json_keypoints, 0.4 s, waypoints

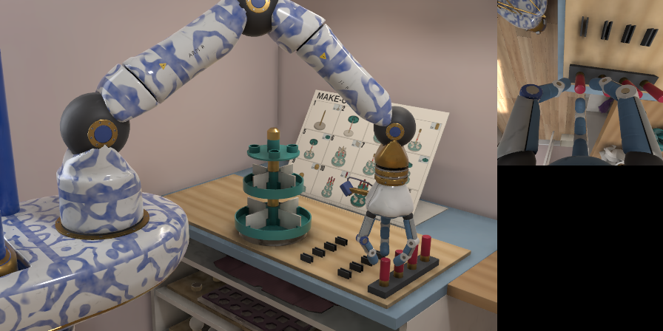R 516 -249 88, 0 0 -100, 97 -26 0, 34, tips 0 -25 147, 21 13 147, -21 12 147. Camera -367 -973 626, 58 76 -31, 79 -61 0
{"arm": {"points": [516.2, -249.1, 207.5, 490.0, -241.8, 87.6, 541.8, -255.8, 87.5], "thumb": [0.0, -25.1, 146.9], "index": [21.2, 12.8, 146.9], "middle": [-21.1, 12.5, 146.9]}}

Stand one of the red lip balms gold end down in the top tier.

{"arm": {"points": [515.8, -249.9, 192.4, 489.9, -242.6, 72.5, 541.6, -256.8, 72.4], "index": [21.1, 12.8, 146.9], "middle": [-21.3, 12.3, 147.2]}}
